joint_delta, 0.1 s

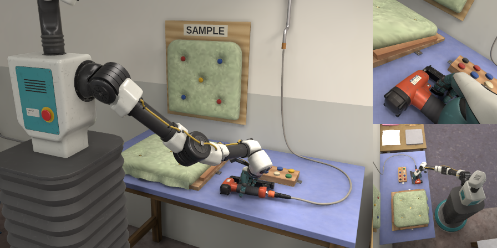R joints 23 39 49 76 -60 -49, 470 -479 0, -1 27 -96, 97 24 6, 74, tips 15 5 124, 21 97 125, 4 92 125, -12 77 122, -29 80 109. Torso joints 451. Base. Camera -851 -819 749, 86 39 -32, 41 -91 -1

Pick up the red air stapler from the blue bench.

R500500501499500501491t500509500i500494500m500493500r500493500l499492500 B500500500
